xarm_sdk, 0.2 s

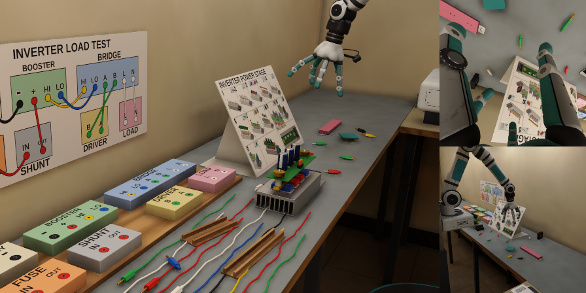R 517 -56 214, 19 9 -98, 40 90 16, 158, tips 0 -110 135, 79 -26 151, 64 89 135, -64 88 135, -45 -15 147. Base. Camera 37 1657 523, 43 -85 -30, -89 -46 5
arm.set_servo_cartesian([516.6, -55.7, 214.5, 170.7, 7.7, 154.5])
arm.set_gripper_position(850)
arm.move_thumb(0.0, -109.6, 134.6)
arm.move_index(78.7, -25.6, 151.3)
arm.move_middle(64.4, 88.9, 135.3)
arm.move_ring(-64.4, 88.4, 135.0)
arm.move_little(-44.5, -14.5, 146.7)
base.move(0.0, 0.0, 0.0)

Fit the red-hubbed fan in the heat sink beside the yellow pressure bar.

arm.set_servo_cartesian([550.3, -97.8, 212.7, 170.7, 8.8, 162.0])
arm.move_thumb(0.0, -109.7, 134.6)
arm.move_index(83.8, -27.2, 148.5)
arm.move_middle(64.3, 88.6, 134.8)
arm.move_ring(-64.5, 88.4, 134.9)
arm.move_little(-44.3, -14.5, 146.6)
base.move(-0.1, 0.2, 0.0)
